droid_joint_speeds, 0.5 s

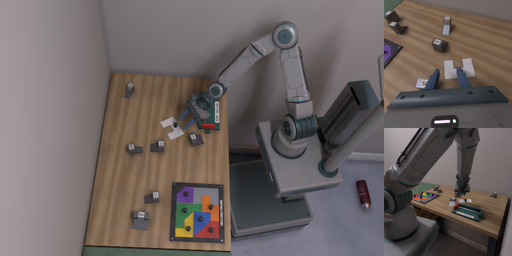R joints 84 42 61 130 6 -1 117, 519 -160 83, 66 22 -72, 31 -95 -1, 42. Torso joints 525. Base. Camera 767 687 1581, -16 -47 -87, -98 19 8

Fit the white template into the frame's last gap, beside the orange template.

[0.08, -0.08, -0.05, 0.02, 0.09, -0.04, 0.05, 0.62, 0.000, 0.000, 0.000, 0.000]
